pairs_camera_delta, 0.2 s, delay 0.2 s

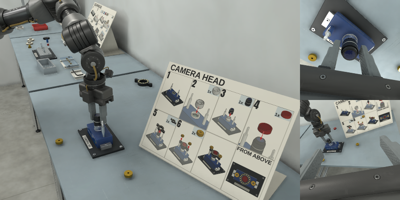R -317 21 490, 70 -3 72, 67 39 -63, 110. L -174 61 993, 0 89 45, 79 28 -54, 38. Camera 1414, 0 -89 -45

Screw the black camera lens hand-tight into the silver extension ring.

R: position x=+0 y=-1 z=+1 rotation rx=+0.0 ry=+0.1 rz=+0.0 | L: position x=+0 y=+0 z=+1 rotation rx=+0.0 ry=-46.7 rz=-23.8
